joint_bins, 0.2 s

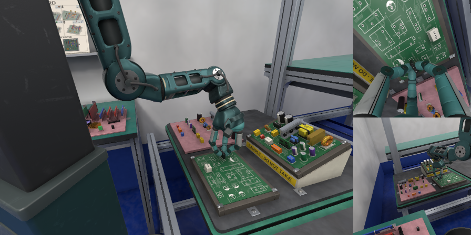R joints 39 -1 90 -37 -81 -105, 277 -239 -5, -1 5 -100, 38 93 5, 5, tips 0 -8 152, 14 8 153, -7 4 152. Torso joints 828. Base. Camera -208 -304 334, 83 40 -40, 41 -91 -6

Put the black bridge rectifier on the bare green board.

128 128 127 128 130 129 0 128 128 128 128 128 128 128 128 128 128 128 128 128
